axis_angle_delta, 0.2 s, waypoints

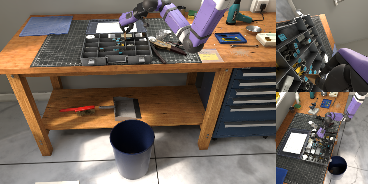R 390 -352 1019, 8 -47 -88, 100 4 6, 0, tips 16 43 122, 17 54 120, 7 33 71, -8 28 64, -17 31 57. Camera 376 884 1594, -4 -77 -64, -100 5 0

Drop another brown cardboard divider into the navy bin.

position: -0.4 5.5 0.0; rotation: 0.46 -0.80 0.37 7.6; thumb: 0.6 1.7 -0.8; index: 0.2 -1.3 -0.5; middle: 0.0 0.0 -0.1; ring: 0.0 0.0 -0.2; little: 0.1 0.0 0.1
